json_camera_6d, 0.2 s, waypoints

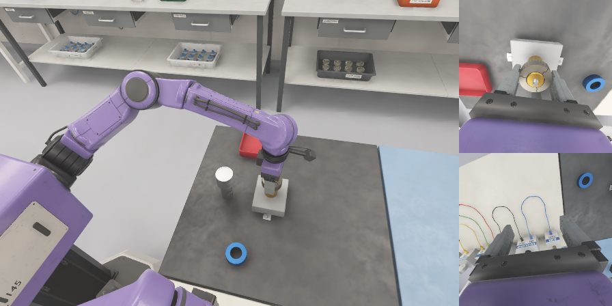R -48 274 362, 7 64 76, 33 -74 59, 94. L 127 83 779, 7 65 76, -33 73 -59, 59. Base. Camera 756, -7 -64 -76
{"right": {"position": [-0.048, 0.274, 0.362], "rotation": [-0.941, -0.212, 0.264, 0.331, -0.737, 0.589], "gripper": 0.094}, "left": {"position": [0.127, 0.083, 0.779], "rotation": [0.940, 0.216, -0.264, -0.335, 0.733, -0.592], "gripper": 0.059}, "base": [0.000, 0.000, 0.000]}

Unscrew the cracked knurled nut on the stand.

{"right": {"position": [-0.047, 0.274, 0.362], "rotation": [-0.941, -0.212, 0.264, 0.331, -0.737, 0.589], "gripper": 0.094}, "left": {"position": [0.127, 0.083, 0.779], "rotation": [0.959, 0.170, -0.228, -0.277, 0.744, -0.608], "gripper": 0.049}, "base": [0.000, 0.000, 0.000]}
